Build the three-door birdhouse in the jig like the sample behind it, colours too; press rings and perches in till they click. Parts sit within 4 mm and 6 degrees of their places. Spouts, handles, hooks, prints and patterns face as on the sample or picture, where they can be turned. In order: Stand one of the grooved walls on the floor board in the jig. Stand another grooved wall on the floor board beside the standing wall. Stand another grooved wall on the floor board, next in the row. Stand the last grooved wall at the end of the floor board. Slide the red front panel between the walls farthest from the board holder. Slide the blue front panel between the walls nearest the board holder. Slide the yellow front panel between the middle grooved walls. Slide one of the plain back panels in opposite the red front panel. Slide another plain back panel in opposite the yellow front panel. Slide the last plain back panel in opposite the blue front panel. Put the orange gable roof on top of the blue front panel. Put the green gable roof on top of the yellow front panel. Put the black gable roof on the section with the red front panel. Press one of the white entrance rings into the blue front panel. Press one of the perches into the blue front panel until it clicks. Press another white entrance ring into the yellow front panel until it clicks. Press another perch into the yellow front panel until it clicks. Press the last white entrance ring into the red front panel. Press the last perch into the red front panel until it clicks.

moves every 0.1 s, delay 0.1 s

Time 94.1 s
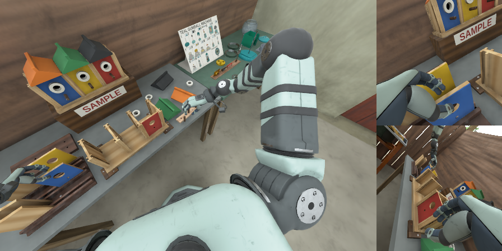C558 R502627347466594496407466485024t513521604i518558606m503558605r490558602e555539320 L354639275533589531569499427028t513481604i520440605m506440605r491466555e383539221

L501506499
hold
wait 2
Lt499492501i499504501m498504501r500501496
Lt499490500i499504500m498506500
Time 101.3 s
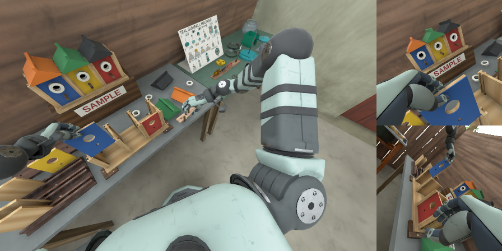C558 R502626347466594496407466485024t513521604i518558606m503558605r490558602e555539320 L403602301526589537566512426004t514463604i519445606m503447606r491468550e433506244

L503503496500500500500
L501502498
L501501499499500499500
hold
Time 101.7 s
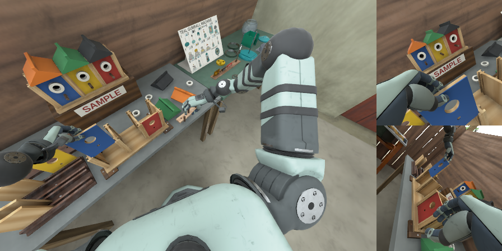C558 R502627347466594496407466485024t513521604i518558606m503558605r490558602e555539320 L403603300526589537566512426004t514463604i519445606m503447606r491468550e433506244

hold
L500507499
L500514499
L501520498501500500500
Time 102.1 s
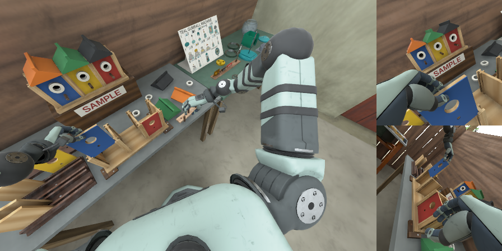C558 R502627347466594496407466485024t513521604i518558606m503558605r490558602e555539320 L403605300526589537566512426004t514463604i519445606m503447606r491468550e431507245

L501522498501501501500
L501524499
L501526499
L501529499
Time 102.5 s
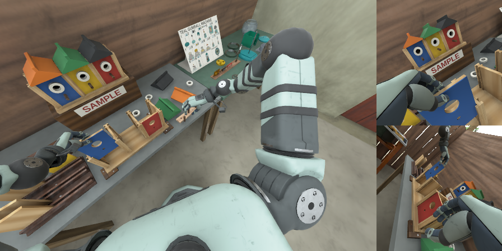C558 R502627347466594496407466485024t513521604i518558606m503558605r490558602e555539320 L404615300525589538565513425004t514463604i519445606m503447606r491468550e421513250

L501531499
L501532499501500500500
L500533499
L500532499
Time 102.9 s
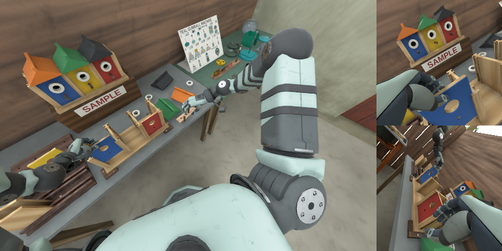C558 R502627347466594496407466485024t513521604i518558606m503558605r490558602e555539320 L404628300525589538565513425004t514463604i519445606m503447606r491468550e409525256

L501529499
L501521499e489522511
L501513499e495514508
L501506500e498506504
